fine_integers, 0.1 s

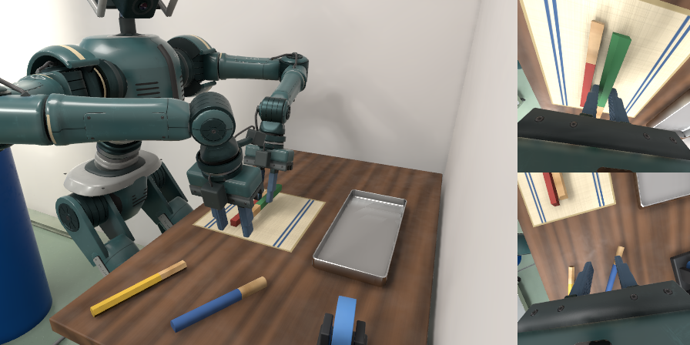R 474 -263 122, 0 26 -97, 100 -1 0, 40. L 408 -6 46, 1 -27 -96, 100 -1 1, 19. Base. Camera 757 -745 460, -41 82 -39, 90 44 0
47354,-26305,12169,-20889,-20749,-2797,3977,40784,-576,4588,20783,20630,-2817,1867,0,0,0

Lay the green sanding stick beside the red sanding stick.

47359,-26298,12157,-20889,-20751,-2798,3977,40865,-356,2385,21134,20328,-2871,0,-7,5,-1
